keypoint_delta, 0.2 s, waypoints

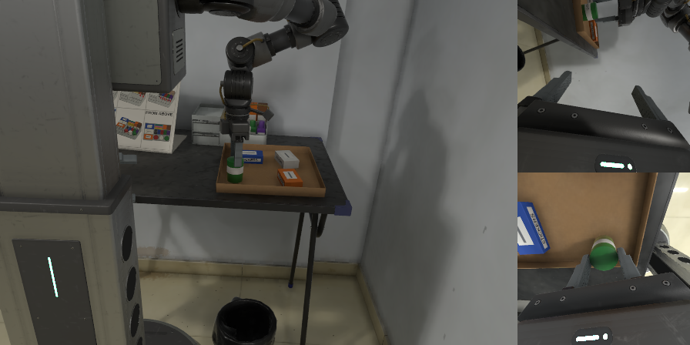R -41 399 984, 0 100 0, 23 0 -97, 48. L -264 368 748, 94 9 33, 19 -94 -29, 110. Base. Camera 1193, 2 41 91, 100 -6 0

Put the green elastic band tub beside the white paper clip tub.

R500499500501499496499499504 L500500500 B500500500
